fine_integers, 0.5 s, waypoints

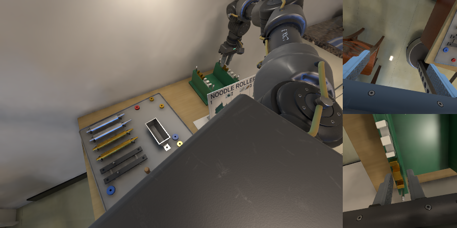R 423 -752 141, 0 -1 -100, 30 95 0, 27. L 420 400 396, 0 0 -100, -17 -98 0, 110. Base. Head -42 56. Camera 103 -48 672, 42 -37 -83, -67 -74 0
42280,-75248,14089,4730,31027,-73,2744,42036,39953,39612,31281,-2729,-4,11000,0,0,0,-7330,9774

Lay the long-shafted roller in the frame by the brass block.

44124,-61178,15911,8968,30076,-13,3044,42004,39984,39617,31276,-2730,3,11000,-1,0,-1,-7322,9774
